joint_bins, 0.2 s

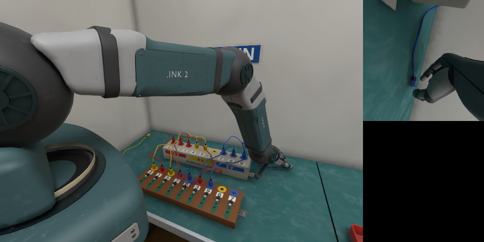R joints 6 89 63 -35 -68, 793 -100 28, 55 -62 -56, 74 67 0, 14, tips 15 26 124, 15 67 125, 7 43 74. Torso joints 798. Base. Camera 62 -236 508, 64 66 -39, 70 -71 -6

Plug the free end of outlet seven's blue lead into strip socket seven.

127 136 120 129 128 36 128 128 128 128 128 128 128 128 128 128 128 128 128
